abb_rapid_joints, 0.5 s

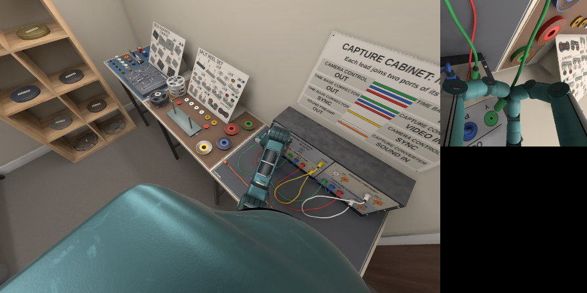R joints -18 22 102 -6 -105 -50, 567 211 984, 51 59 -63, 8 69 72, 3, tips 0 -15 137, 3 2 136, -9 5 135. Torso joints 732. Base. Camera 81 48 1614, 40 37 -84, 68 -73 0
MoveAbsJ [-18.2,21.7,102.1,-5.7,-104.7,-49.8], vmax, fine, tool0;
g_MoveTo 2.7;
Set_thumb [0.0,-14.8,136.6];
Set_index [2.8,1.6,136.5];
Set_middle [-9.4,5.5,134.9];
Set_torso [732.1];
Set_base [0.0,0.0,0.0];

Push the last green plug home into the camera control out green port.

MoveAbsJ [-18.3,22.4,100.1,-7.5,-101.4,-50.4], vmax, fine, tool0;
g_MoveTo 0.0;
Set_thumb [0.0,-9.2,133.3];
Set_index [-3.7,-2.4,131.2];
Set_middle [-5.9,3.4,132.6];
